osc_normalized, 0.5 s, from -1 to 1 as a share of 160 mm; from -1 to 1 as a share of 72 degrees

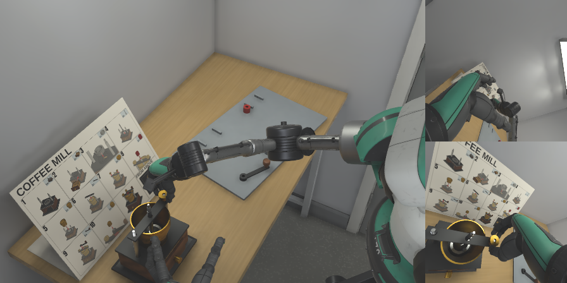R 580 -229 193, 1 1 -100, 66 -75 0, 22, tips 13 28 124, 23 65 125, 6 65 125, -10 43 57, -22 42 52. L 498 57 396, -4 -98 17, -99 6 12, 96, tips 15 12 123, 21 -106 124, 4 -106 125, -13 -107 122, -28 -104 102. Base. Camera 448 534 1096, 1 -73 -69, -100 -1 0

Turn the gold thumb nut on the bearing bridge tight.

[0.004, -0.003, 0.003, 0.002, 0.001, 0.613, 0.38, -0.006, -0.038, 0.002, 0.000, 0.030, 0.001, -0.001, 0.031, 0.002, 0.000, -0.008, 0.010, 0.000, 0.000, 0.000, 0.000, 0.000, 0.000, 0.000, 0.000, 0.000, -1.00, 0.000, 0.000, 0.000, 0.000, 0.000, 0.000, 0.000, 0.000, 0.000, 0.000, 0.000, 0.000, 0.000, 0.000, 0.000, 0.000, 0.000, 0.000]
